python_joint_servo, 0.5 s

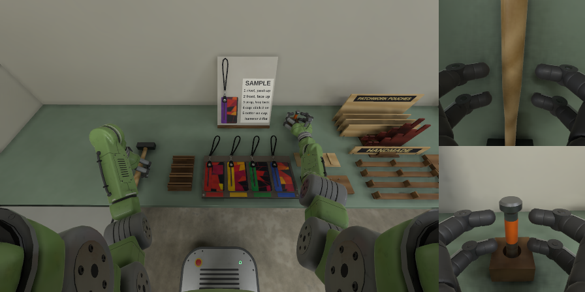R joints 24 22 31 14 134 -34 -33, 773 -399 877, 100 -1 -8, -1 -100 1, 33, tips 18 -24 130, 18 25 130, -18 25 130, -18 -25 131. L joints 24 -10 50 71 121 147 6, 451 360 838, -1 0 -100, 1 100 0, 45, tips 18 31 131, 18 -31 131, -18 -30 130, -18 31 130. Torso joints 695. Base. Head 0 54. Camera 106 0 1531, 58 0 -81, 0 -100 0
right.servo_j([0.425, 0.376, 0.542, 0.251, 2.339, -0.600, -0.569])
right.gripper.move(0.033)
right.move_thumb(0.018, -0.024, 0.130)
right.move_index(0.018, 0.025, 0.130)
right.move_middle(-0.018, 0.025, 0.130)
right.move_ring(-0.018, -0.025, 0.131)
left.servo_j([0.414, -0.166, 0.875, 1.242, 2.104, 2.566, 0.113])
left.gripper.move(0.045)
left.move_thumb(0.018, 0.031, 0.131)
left.move_index(0.018, -0.031, 0.131)
left.move_middle(-0.018, -0.030, 0.130)
left.move_ring(-0.018, 0.031, 0.130)
torso.move(0.695)
base.move(0.000, 0.000, 0.000)
head.move(0.001, 0.950)

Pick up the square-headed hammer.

right.servo_j([0.425, 0.376, 0.542, 0.250, 2.339, -0.600, -0.569])
right.gripper.move(0.020)
right.move_thumb(0.018, -0.019, 0.130)
right.move_index(0.018, 0.016, 0.130)
right.move_middle(-0.018, 0.016, 0.130)
right.move_ring(-0.018, -0.016, 0.131)
left.servo_j([0.414, -0.151, 0.808, 1.267, 2.154, 2.503, 0.162])
left.gripper.move(0.046)
left.move_thumb(0.018, 0.031, 0.130)
left.move_index(0.018, -0.032, 0.130)
left.move_middle(-0.018, -0.031, 0.130)
left.move_ring(-0.018, 0.032, 0.130)
